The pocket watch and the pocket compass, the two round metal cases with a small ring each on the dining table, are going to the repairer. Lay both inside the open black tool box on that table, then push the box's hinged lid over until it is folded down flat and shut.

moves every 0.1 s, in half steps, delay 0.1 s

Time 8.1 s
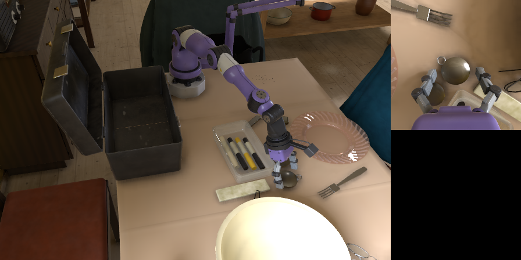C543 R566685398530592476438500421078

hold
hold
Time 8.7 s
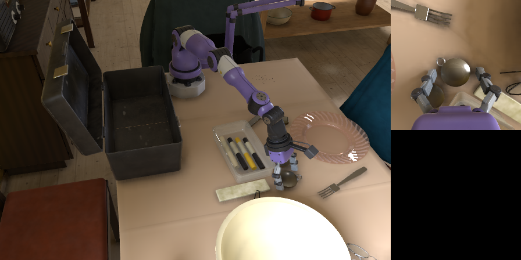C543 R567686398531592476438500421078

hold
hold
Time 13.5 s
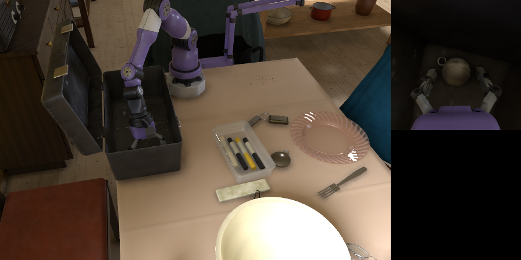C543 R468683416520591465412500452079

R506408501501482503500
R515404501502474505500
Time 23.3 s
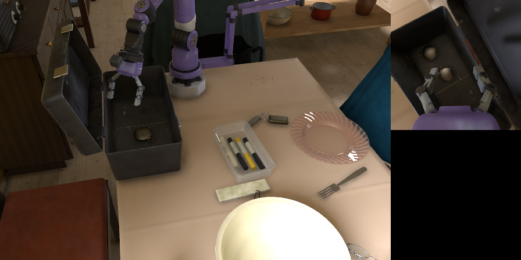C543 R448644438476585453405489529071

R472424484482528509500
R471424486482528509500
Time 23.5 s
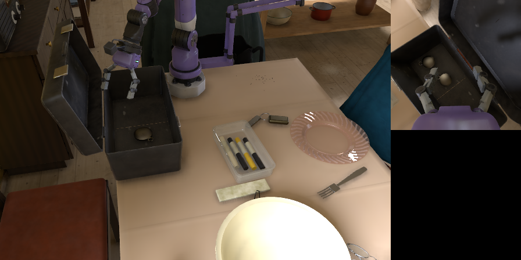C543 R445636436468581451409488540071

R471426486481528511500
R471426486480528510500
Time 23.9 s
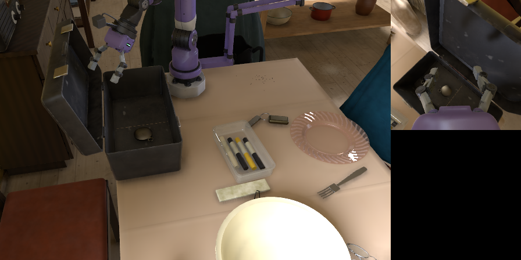C543 R438617433449569449423490562071

R491476496493510506500
R498494499
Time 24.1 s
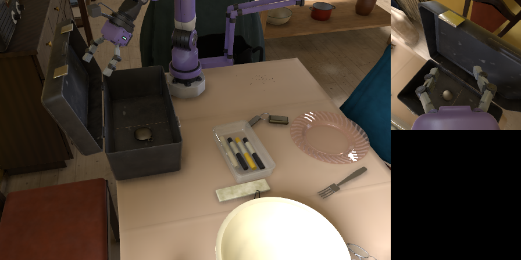C543 R437614433446567449425490566071

hold
hold
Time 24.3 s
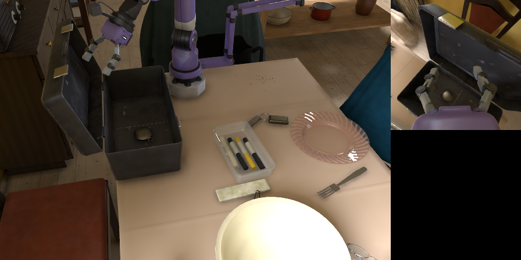C543 R437614433446567449426490566071

R489478495494508504460
R477454491486518507460
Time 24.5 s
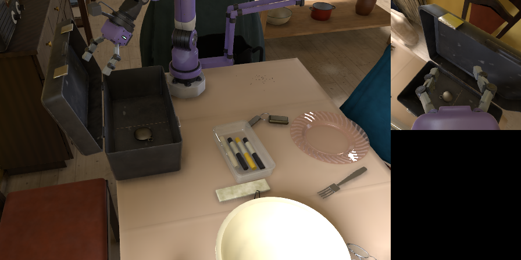C543 R437613433445566449426490567071

R471446491483520507460
R468446489482522509460
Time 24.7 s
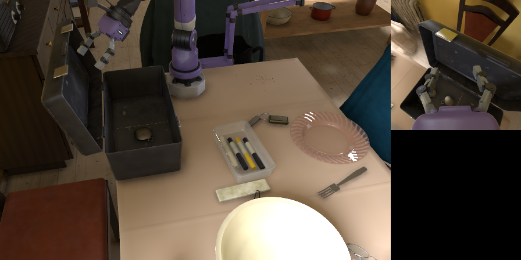C543 R434607432439561450432492573063

R460452486482522509460
R454462485484522510469
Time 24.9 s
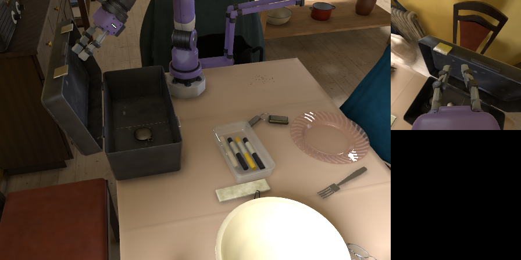C543 R430601430433556451439495579022

R450484483487518509500
R453504482489514508500
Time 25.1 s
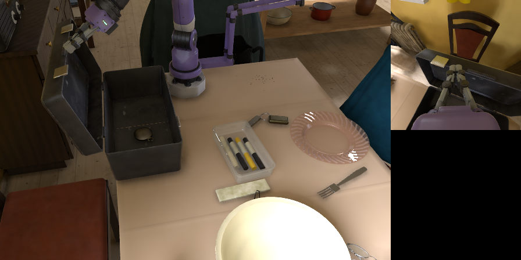C543 R424598428427551454445498584000

R464518483
R477528487497502501500
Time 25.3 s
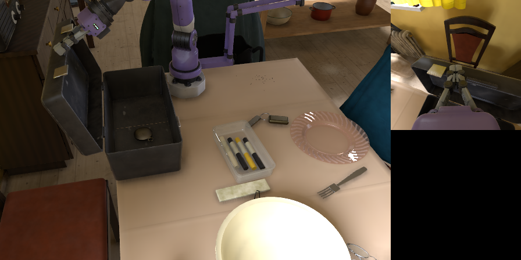C543 R419600426424548456449500586000

R492534494
R505534503
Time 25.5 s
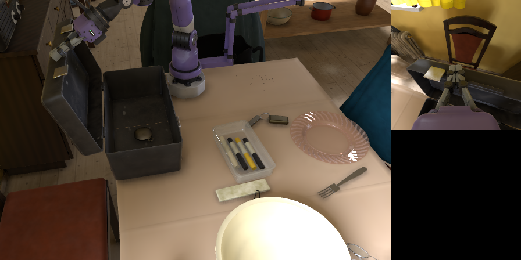C543 R417603425424547456450500586000

R515518505
R522502504501498498500
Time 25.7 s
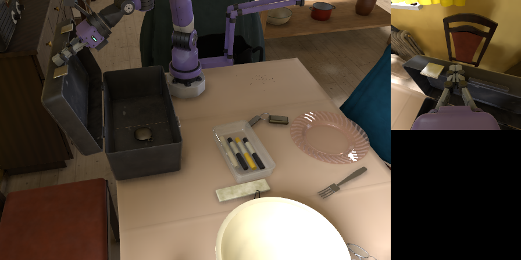C543 R418605426424547455449500586000

R532498507504498495500
R544496510505498494500
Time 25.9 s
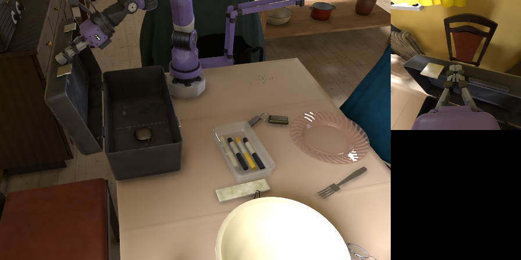C543 R421604426424547455449501586000

R557498511506498492500
R568500515507496490500
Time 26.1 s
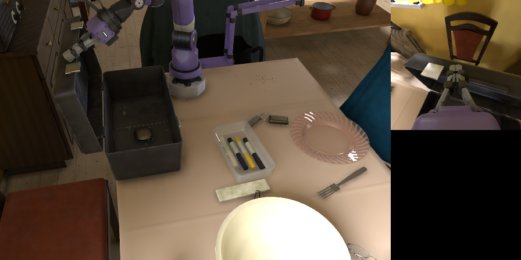C543 R428603428425549455449500586000

R581506516512496484500
R589514518516496476500
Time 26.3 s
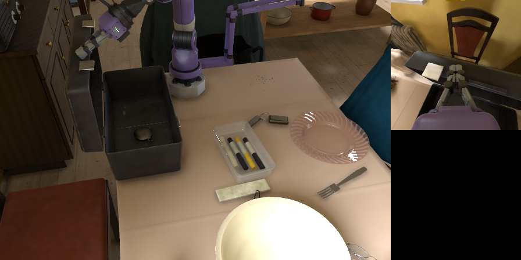C543 R434602429427552455448500585000

R591524519517494473500
R589534518518494471500
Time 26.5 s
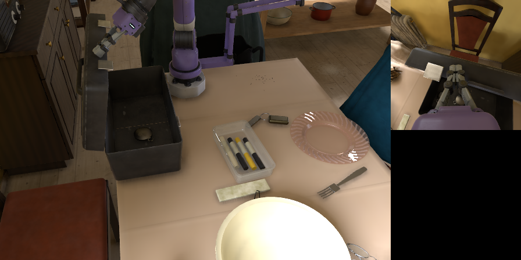C543 R445603431433560457447500585000

R587546517521496470500
R583554515521496470500
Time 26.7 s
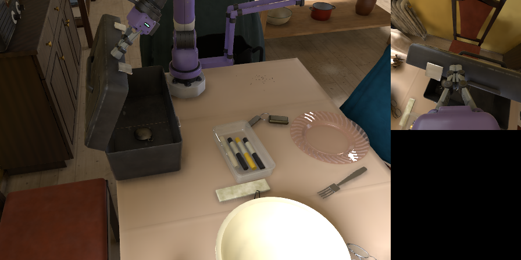C543 R455606433440570461445500584000

R577560515517500475500
R571564514511504481500
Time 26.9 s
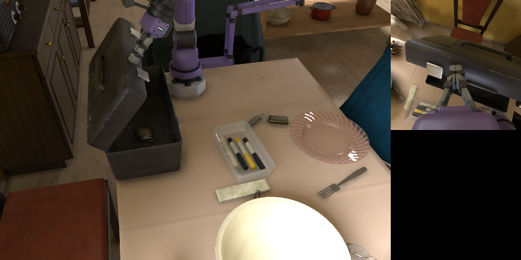C543 R464611435448578465445500583000

R563566512508506488500
R555568511506506492500
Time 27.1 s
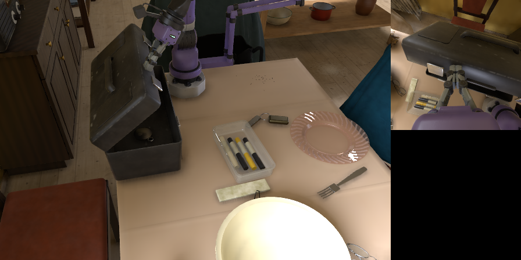C543 R472618437451582469447500585000

R547568509503508493500
R539564507503508493500
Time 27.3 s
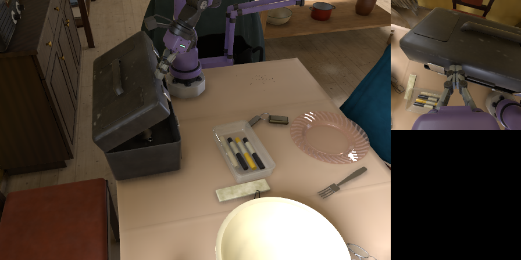C543 R478625438452583472449500586000

R531562506503506495500
R522558504503506495500
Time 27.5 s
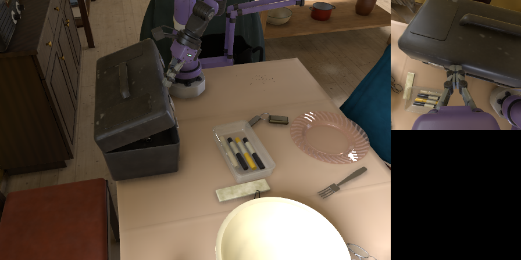C543 R482632439453584474452500588000

R518552504503506495500
R514546504502506496500
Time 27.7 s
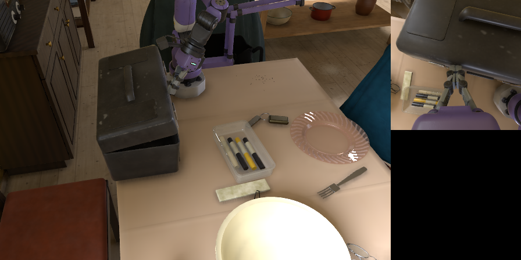C543 R485638439454585476454500589000

R510540502
R506536501503504499500
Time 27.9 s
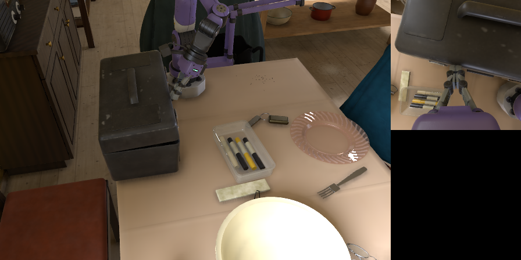C543 R487644440454586477455500590000

R504530502
R502526501501502498500
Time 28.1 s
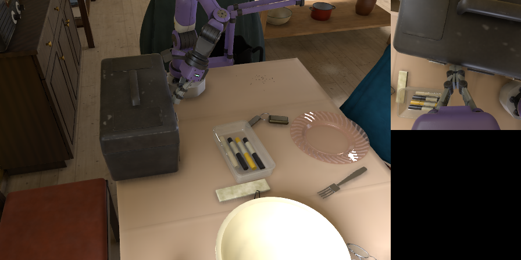C543 R487647440454586478457500590000

R500516500
hold
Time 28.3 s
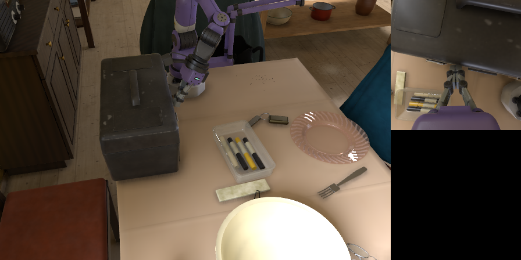C543 R487649440455586478457500590000

hold
hold
R528486507500500500540
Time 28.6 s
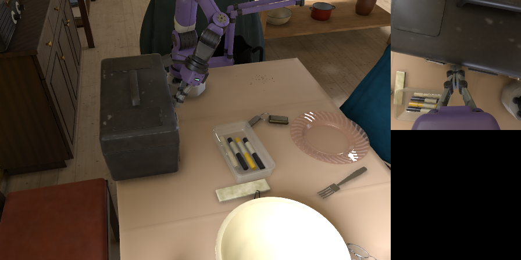C543 R487650440455587478457500590000

R552468512500500500540
R553450510500500500540
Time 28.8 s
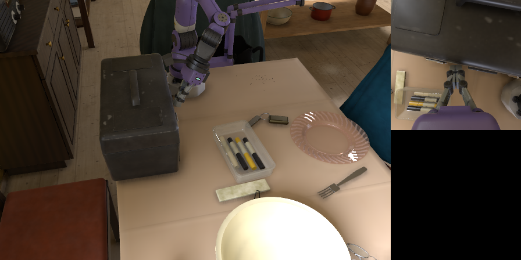C543 R490648440455587478457500590000

R542436509502500501540
R531434506502500501540
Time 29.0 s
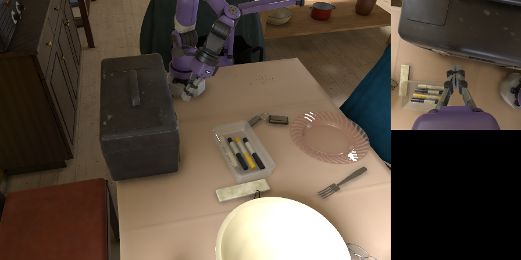C543 R496643442455586478457501590000

R521442503500500500540
R512466503500500500540
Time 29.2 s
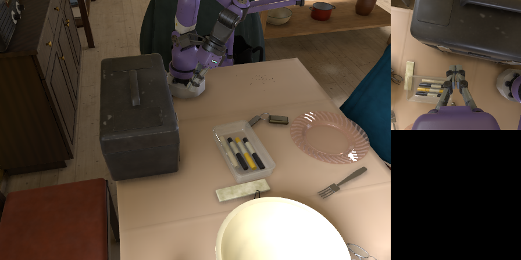C543 R499635442455586478457500590007

R504490502500500500540
R500500500500500500535
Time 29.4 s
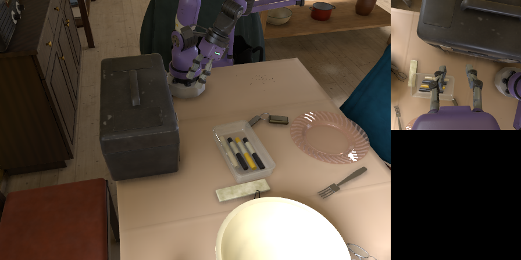C543 R501631443455586478457500590047

hold
hold
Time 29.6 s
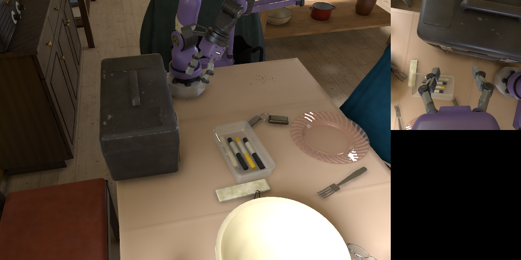C543 R501631443455586478457500590082

hold
hold
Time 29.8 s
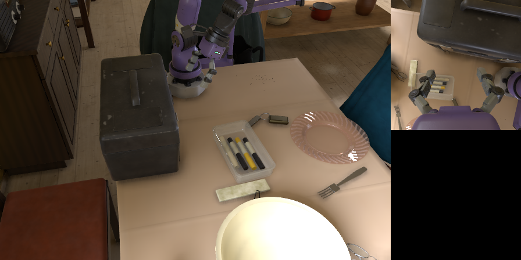C543 R501631443455586478457500590082

hold
hold
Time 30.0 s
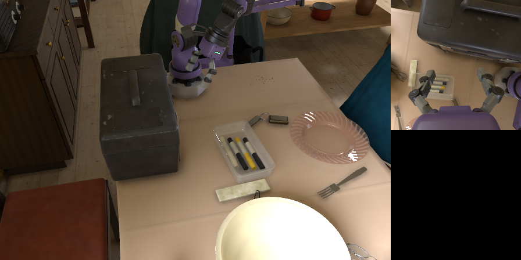C543 R501631443455586478457500590082

hold
hold
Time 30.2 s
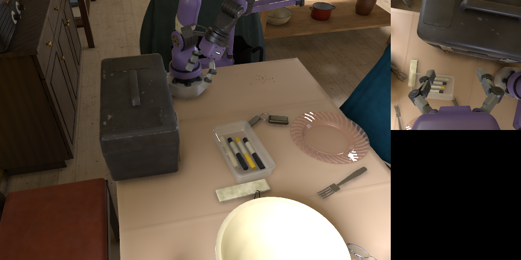C543 R501631443455586478457500590082

hold
hold
